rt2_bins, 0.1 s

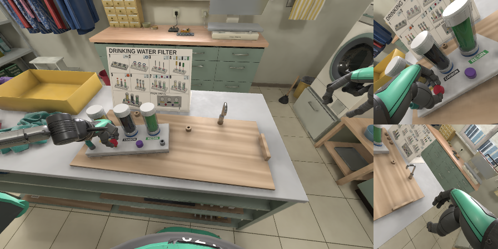R 459 -376 1131, 2 1 -100, 86 50 2, 44, tips 15 17 124, 24 76 125, 7 76 126, -10 40 66, -21 39 60. L 397 346 932, 1 -1 -100, -98 -17 -1, 20, tips 15 -28 124, 24 -62 125, 7 -64 125, -10 -43 56, -22 -42 51. Base. Head 7 45. Camera 100 10 1392, 67 9 -74, 12 -99 -1

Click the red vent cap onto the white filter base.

0 128 128 128 128 128 128 136 128 128 128 128 128 128 128 128 128 128 128 128 128 128 128 128 128 128 128 128 128 240 128 128 128 128 128 128 128 128 128 128 128 128 128 128 128 128 128 128 128 128
